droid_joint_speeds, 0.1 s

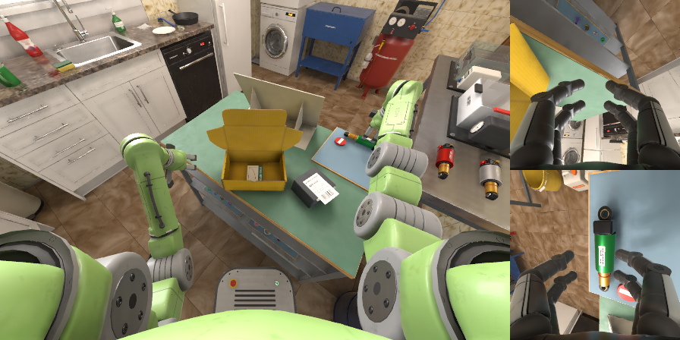R joints 28 61 14 26 148 97 -21, 710 -545 904, 30 -22 -93, -75 55 -37, 60, tips 19 -38 146, 18 38 146, -18 37 146, -18 -38 146. L joints 14 -27 70 92 55 -130 -54, 512 272 922, 53 -1 -85, 1 100 0, 30, tips 18 23 146, 18 -23 147, -18 -23 146, -18 23 147. Torso joints 612. Base. Head 0 54. Camera 106 0 1448, 58 0 -81, 0 -100 0

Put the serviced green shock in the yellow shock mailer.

[-0.01, 0.06, -0.32, -0.05, 0.16, -0.40, 0.19, 0.52, 0.000, 0.000, 0.000, 0.000, 0.000, 0.000, 0.000, 0.000, 0.000, 0.000, 0.000, 0.000, 0.01, 0.00, 0.00, 0.00, 0.00, 0.00, 0.00, 0.77, 0.000, 0.000, 0.000, 0.000, 0.000, 0.000, 0.000, 0.000, 0.000, 0.000, 0.000, 0.000, 0.000, 0.000, 0.000, 0.00, 0.00, 0.00]
